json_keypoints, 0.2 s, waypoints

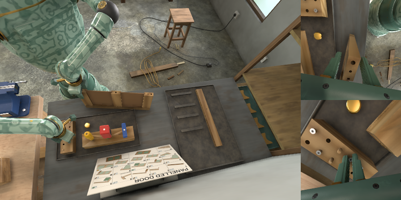R 446 -321 78, 1 1 -100, 97 22 1, 8. L 366 -115 187, -1 0 -100, -60 80 1, 42. Base. Camera 823 -255 961, -18 40 -90, 79 61 11
{"right": {"points": [445.3, -322.1, 197.7, 432.4, -324.6, 77.6, 460.2, -318.3, 77.9]}, "left": {"points": [366.5, -115.0, 307.2, 347.0, -89.9, 187.4, 384.5, -139.5, 187.0]}, "base": [0.0, 0.0, 0.000]}

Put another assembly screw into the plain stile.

{"right": {"points": [444.9, -322.5, 194.8, 436.1, -324.4, 74.8, 455.6, -319.9, 74.9]}, "left": {"points": [367.9, -115.6, 307.4, 359.3, -106.0, 187.6, 372.9, -123.6, 187.3]}, "base": [-0.1, -0.3, 0.001]}
